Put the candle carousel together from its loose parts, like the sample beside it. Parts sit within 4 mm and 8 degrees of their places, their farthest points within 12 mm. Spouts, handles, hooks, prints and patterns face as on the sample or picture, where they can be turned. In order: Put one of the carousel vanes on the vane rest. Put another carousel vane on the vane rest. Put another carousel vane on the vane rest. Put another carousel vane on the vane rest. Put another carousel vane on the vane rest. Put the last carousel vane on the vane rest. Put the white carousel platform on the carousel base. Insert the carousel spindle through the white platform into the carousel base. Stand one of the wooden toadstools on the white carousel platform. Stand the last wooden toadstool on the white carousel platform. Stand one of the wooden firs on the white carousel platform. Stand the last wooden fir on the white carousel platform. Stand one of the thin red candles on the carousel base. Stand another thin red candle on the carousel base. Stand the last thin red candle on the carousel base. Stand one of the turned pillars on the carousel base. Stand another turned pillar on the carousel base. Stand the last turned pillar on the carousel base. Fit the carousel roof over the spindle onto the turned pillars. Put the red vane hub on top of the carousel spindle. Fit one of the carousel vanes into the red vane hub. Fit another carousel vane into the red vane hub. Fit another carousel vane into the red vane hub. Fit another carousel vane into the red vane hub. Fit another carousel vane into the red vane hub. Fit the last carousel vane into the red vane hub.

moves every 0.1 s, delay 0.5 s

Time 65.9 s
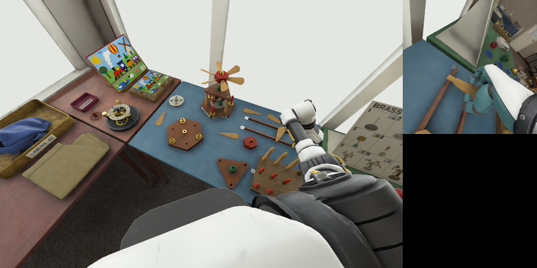C556 R633673350500600500588500453016t517525607i518566608m506545563r490543556l478541551e584608286

R500515499
R499515499
R499508499t499504499i500494498
R499503499t500501499i500498499
R499500499501500500500t500499500i500501500
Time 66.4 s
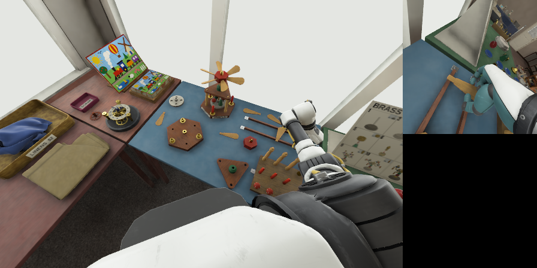C556 R633674350500600500588500452016t517525607i518566608m506545562r490543556l478541551e584608286

Rt500496501i500503500
Rt500494500i500506500
Rt499494500i499508500m500499505r500498503l500500503
Rt499497499m500498507r500497504l500499503
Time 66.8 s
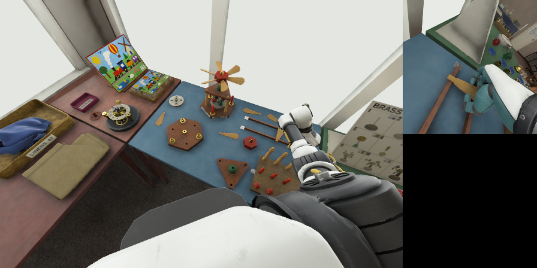C556 R633680350500600500588500452016t517525607i518566608m506545563r490543556l478541551e580609289

Rm500498507r500498507l501498506
R499496499m500500506l500499503
R499489499m500500505r500500504l500500503
R499483499r500500502l500500502
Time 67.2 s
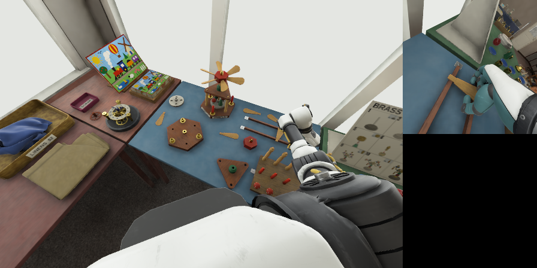C556 R633680350500600501588500452023t517520608i518571608m506545563r490543556l478541551e580610289

R499481499r500500502
R500484498
R499490499r500500501l501500501
hold
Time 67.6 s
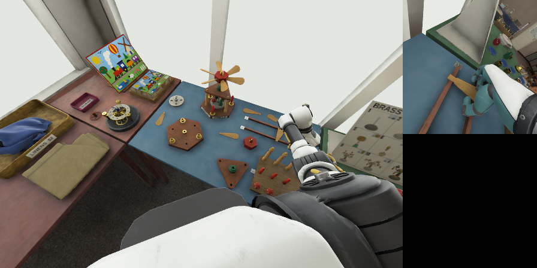C556 R633680350500600500588500452026t516518607i517575608m506543572r490540563l478540556e580610288

hold
Rl500499501
R499496500t500501500i500499500
R497485502499500499500t500503499i500497499m500500499r500500499l500500499
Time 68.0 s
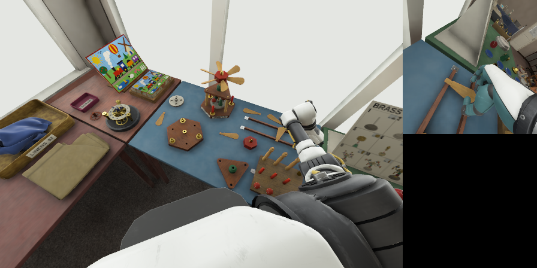C556 R633673350500600501588500452026t516518607i517575608m506543574r490540566l478540558e585608285

R495472505498501499500t500501500i500499500m500500501r500500501l501500500
R495464507r500500501l501500500
R496461506m500500501r500500501l500500501
R499459502501500501500
R501459499502500502500
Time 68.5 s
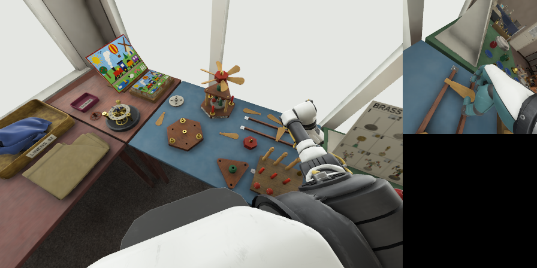C556 R633672350500600500588500452026t516519607i517575608m506543574r490540566l479539560e585608285

R503459497502499502500
R503459495502499501500
R501459494501499500500
R500460494
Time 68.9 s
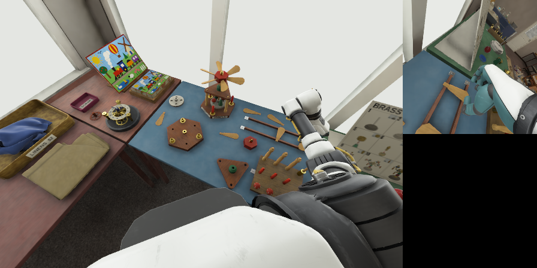C556 R632658353501600499587499451024t516520607i517574608m506543575r490540567l479539560e588605286

R499466495498500500500
R499473496
R499485497
R499493498
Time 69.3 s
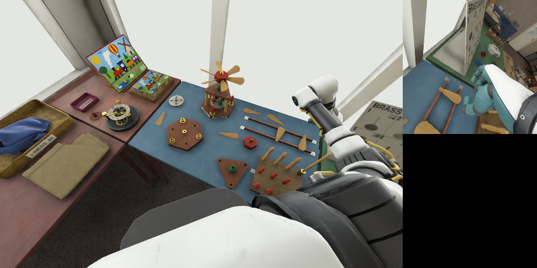C556 R633639351500600502588501452024t516519607i517574608m506543575r490540567l479539560e604589281

R499498498
hold
hold
hold
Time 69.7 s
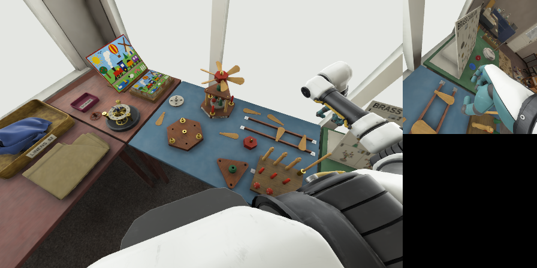C556 R633628350500600501588500452024t516519607i517574608m506543575r490540567l479539560e611575280

hold
hold
R499498498
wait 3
B503502505
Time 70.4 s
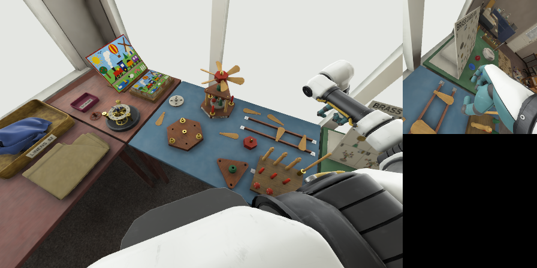C556 R633628350500600501588501452024t516519607i517574608m506543575r490540567l479539560e611574280

B510506518
B520513536
R495498502499500499500 B528519551
B533522559
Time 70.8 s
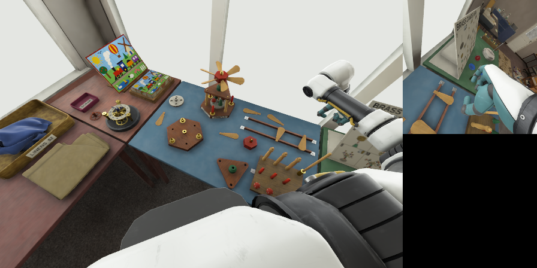C556 R633628350500600501588501452024t516519607i517574608m506543575r490540567l479539560e611573280

B534523560
R499498500 B529520552
B522515540
B511507522
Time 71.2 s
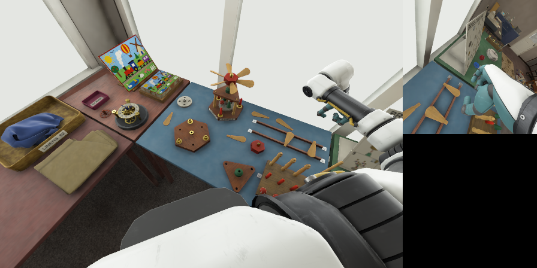C556 R632628350499600501588501452024t516519607i517574608m506543575r490540567l479539560e611574278

hold
hold
hold
hold
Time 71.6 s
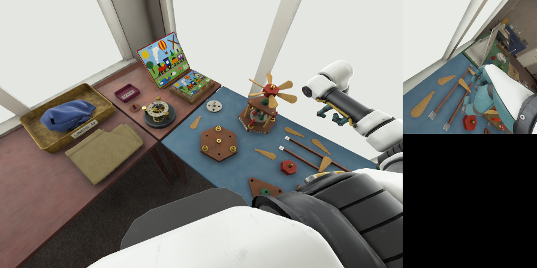C557 R633628349500600499588499452024t516519607i517574608m506543575r490540567l479539560e614574274

hold
hold
hold
hold
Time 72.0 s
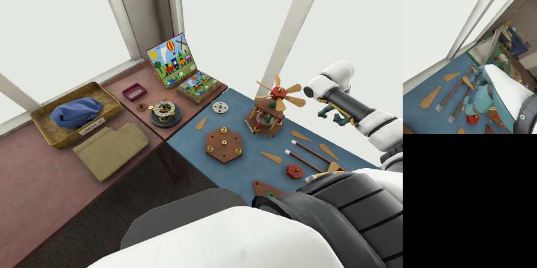C556 R633628350500600500588500452024t516519607i517574608m506543575r490540567l479539560e611574280

R502500498500499500500
R509509500497492500500
R518520502494484500500
R525531500495478501500
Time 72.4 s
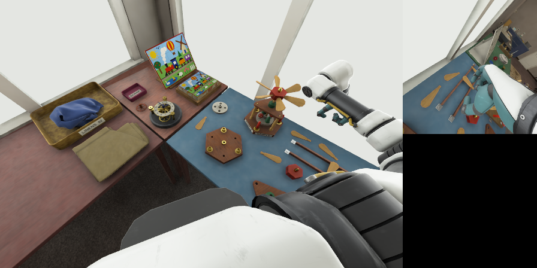C556 R633628349500600500588500452024t516519607i517574608m506543575r490540567l479539560e612574279

R530537497497474502500
R532538493498473502500
R532538491500473501500
R530539489502473501500
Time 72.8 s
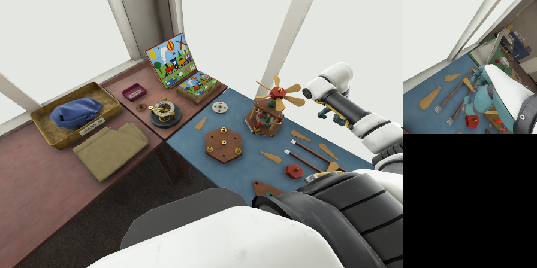C556 R636631350500600497591499460024t516519607i517574608m506543575r490540567l479539560e610577280

R528539488503474501500
R524537488504477501500
R520536488505480500500
R514529489505485499500
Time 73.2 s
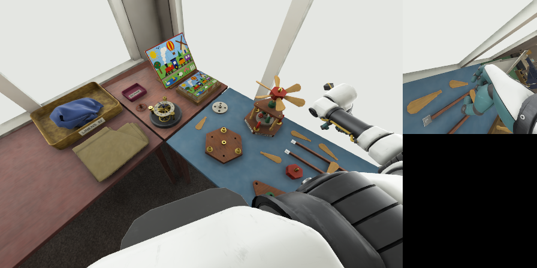C556 R650650348499600492600501500024t516519607i517574608m506543575r490540567l479539560e612577273

R508521491504489499500
R503512494502493500500
R501507496501496500500
R500503498
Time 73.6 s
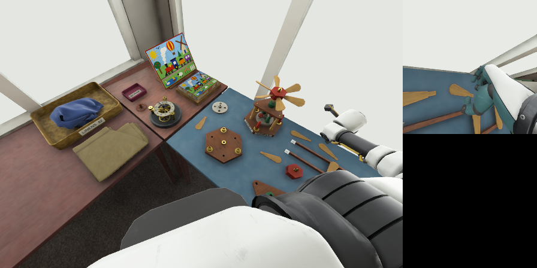C556 R660665344499600495595502531024t516519607i517574608m506543575r490540567l479539560e613580268

hold
hold
hold
hold
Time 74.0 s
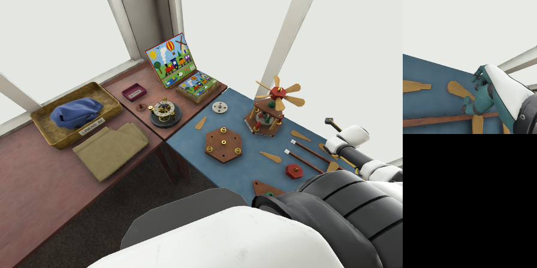C556 R664674341500600499589501545024t516519607i517574608m506543575r490540567l479539560e610587264

hold
R498497500
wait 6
R498506500501500500500
R497514500
R497517499
R497513500
R497509500
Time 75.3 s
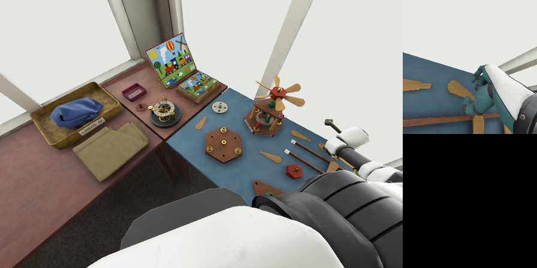C556 R664674341500600500589500545024t516519607i517574608m506543575r490540567l479539560e609589264

R498505499
R498501499
R498499499
hold
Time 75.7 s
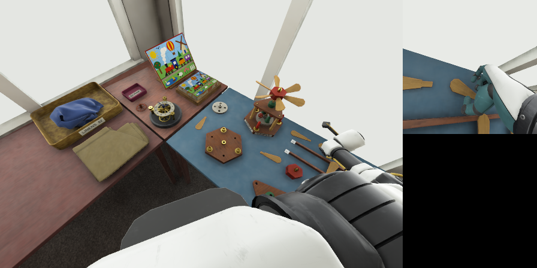C556 R664680341500600500589500545024t516519607i517574608m506543575r490540567l479539560e605595266

hold
Rt500504500i500495500
hold
Ri500495500
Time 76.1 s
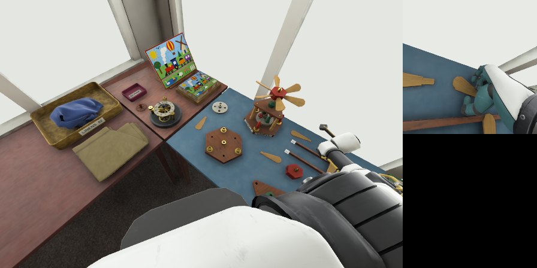C556 R664683341500600500589500545024t516519607i517574608m506543575r490540567l479539560e602599267

Rt501503500i501495500
Ri501495500
Rt501503500i501495500
Rt500503500i500495500
Ri500499500
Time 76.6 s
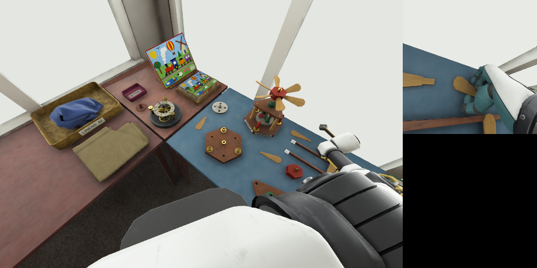C556 R664683341500600501589500545019t516523607i517570608m506543575r490540567l479539560e602599267

Rt500502499i500497499m500500499r500500499l500500499
Rt500504498i501495497m500500497r500500497l500500497
Ri501495498l501500497
R498494500m500500497r500500497
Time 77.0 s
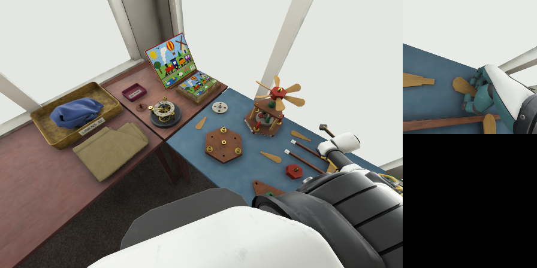C556 R664683341500600501589500545014t517525607i518565608m506543575r490540567l479539560e602599268

R498490500t500502501i500498502m500500502r500500502l500500502
R499485499t500503502i500497502
R499482498t500504501i500496501
R499485499t500504500i500495500
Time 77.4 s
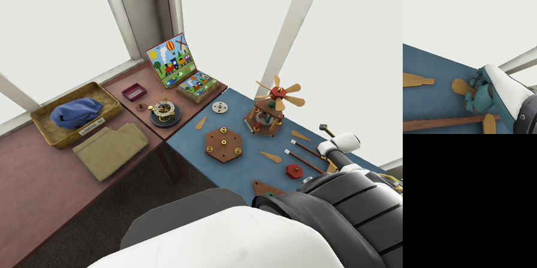C556 R664683341500600501589500545007t517529606i518560607m506543573r490540565l479539558e602599268

R498492500t500504500i500495500
Rt500503500
R498497500t500503500
Rt500503500
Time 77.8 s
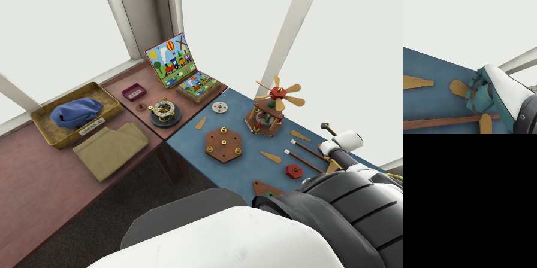C556 R664680341500600501589500545002t517533607i519557608m506543573r490540566l479539559e604596266

Rt500504500
Rt500490499i498514499
Rt499482500i497521500
Ri498518499
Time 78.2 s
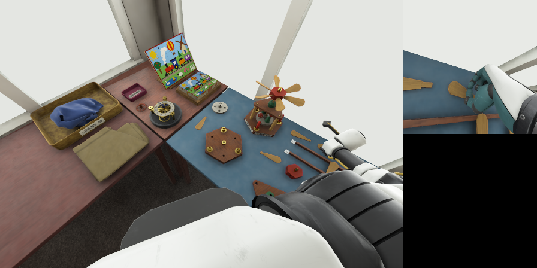C556 R664677341500600501589500545000t517537607i519552608m506543574r490540566l478539559e607593265

Rt500489500i499510499
hold
Rt500498500
hold
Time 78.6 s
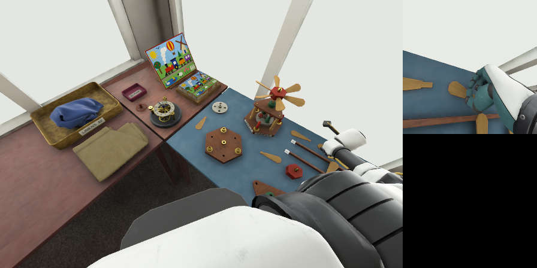C556 R664677341500600501589500545008t517530606i518564608m506543574r490540566l478539559e607592265

hold
R491496506500498500500t500498500i500502501
R486494512500496500500
R489494510i500502500
hold
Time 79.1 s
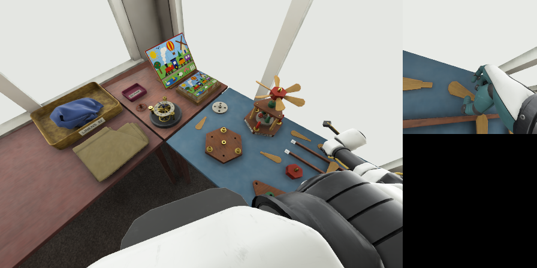C556 R664677341500600501589500545024t516520607i517574607m506543574r490540566l478539559e607592264

hold
hold
hold
hold
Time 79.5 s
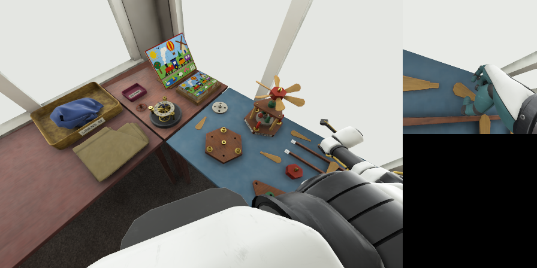C556 R661676345500600501588500548026t517518607i517575608m506543574r490540566l478539559e607593265

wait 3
R499507499499500499500
R499516499
R497517500
R497511500
R498505499
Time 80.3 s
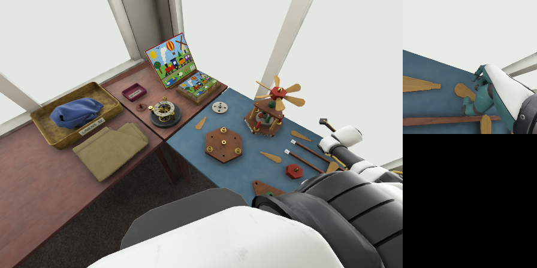C556 R661676345500600501588500548027t517518607i517576607m506543574r490540566l478539559e607593265

hold
hold
Rt500505500i500495500
hold
